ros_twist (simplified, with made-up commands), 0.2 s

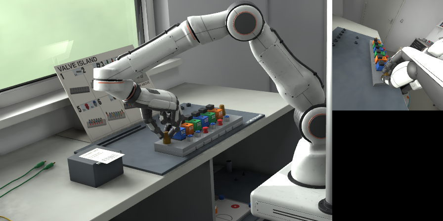R 509 143 78, 6 -27 -96, -49 -85 21, 7, tips 22 50 176, 34 76 178, 8 79 178, -15 61 80, -31 59 72. Base. Camera -564 1422 656, 61 -74 -29, -78 -62 -8

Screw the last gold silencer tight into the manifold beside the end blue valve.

twist: {linear: {x: -0.002, y: -0.002, z: -0.001}, angular: {x: 0.23, y: -0.46, z: -1.96}}
gripper: {position: 0.000}
thumb: {thumb_x: 0.000, thumb_y: 0.000, thumb_z: 0.000}
index: {index_x: 0.000, index_y: 0.000, index_z: 0.000}
middle: {middle_x: 0.000, middle_y: 0.008, middle_z: 0.000}
ring: {ring_x: 0.000, ring_y: 0.000, ring_z: 0.000}
little: {little_x: 0.000, little_y: 0.000, little_z: 0.000}
cmd_vel: {linear: {x: 0.000, y: 0.000}, angular: {z: 0.00}}
